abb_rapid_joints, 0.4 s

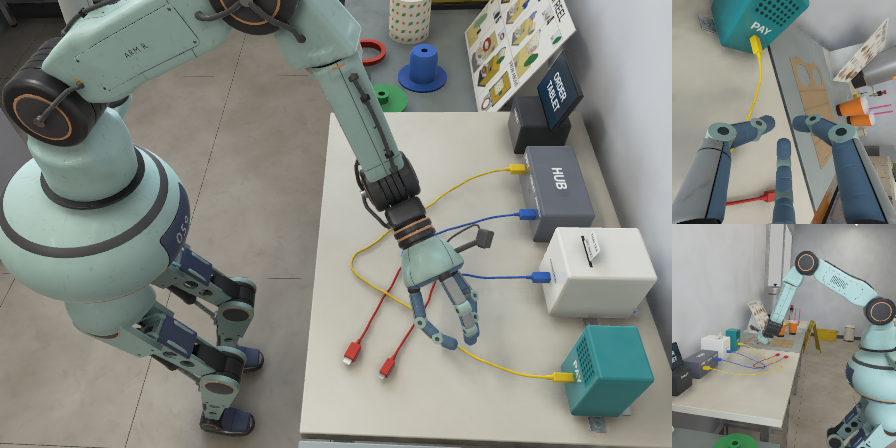R joints 6 48 105 66 -49 43, 563 -243 92, 43 -75 -50, -67 -64 38, 24, tips 0 -20 146, 17 10 146, -18 10 147. Torso joints 281. Base. Camera 434 -619 812, -8 63 -78, 100 5 -5
MoveAbsJ [6.3,47.6,105.1,66.0,-49.3,43.1], vmax, fine, tool0;
g_MoveTo 24.4;
Set_thumb [0.0,-20.4,146.2];
Set_index [17.1,10.2,146.5];
Set_middle [-17.7,10.1,146.8];
Set_torso [280.8];
Set_base [0.0,0.0,0.0];

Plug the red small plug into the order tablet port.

MoveAbsJ [0.8,52.8,91.0,103.4,-61.5,29.0], vmax, fine, tool0;
g_MoveTo 24.9;
Set_index [17.5,10.2,146.0];
Set_middle [-18.6,10.5,146.0];
